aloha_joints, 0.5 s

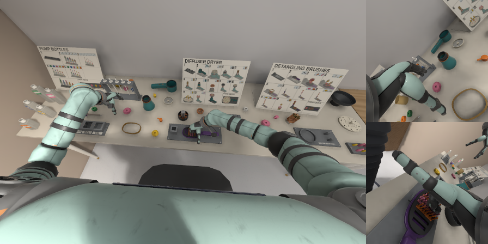R joints 41 27 -68 70 97 -49 -44, 403 -40 28, 0 0 -100, 2 100 0, 0, tips 104 16 34, 16 28 62, 5 29 62. L joints 9 46 -3 105 63 -84 39, 455 381 202, -1 0 -100, -100 2 1, 81, tips 13 10 103, 18 -89 104, 3 -89 105. Torso joints 387. Base. Camera 69 6 723, 51 3 -86, 7 -100 0
[0.150, 0.794, -0.052, 1.839, 1.096, -1.458, 0.689, 1.00, 0.013, 0.010, 0.103, 0.018, -0.089, 0.104, 0.003, -0.089, 0.105, 0.723, 0.466, -1.182, 1.218, 1.700, -0.861, -0.766, 0.00, 0.104, 0.016, 0.034, 0.016, 0.028, 0.062, 0.005, 0.029, 0.062, 0.387, 0.000, 0.000, 0.000]

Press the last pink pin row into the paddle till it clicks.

[0.158, 0.792, -0.056, 1.829, 1.096, -1.459, 0.686, 1.00, 0.013, 0.010, 0.103, 0.018, -0.089, 0.104, 0.003, -0.089, 0.105, 0.715, 0.432, -1.181, 1.144, 1.728, -0.849, -0.835, 0.00, 0.104, 0.016, 0.034, 0.016, 0.029, 0.062, 0.005, 0.030, 0.066, 0.386, 0.000, 0.000, 0.000]
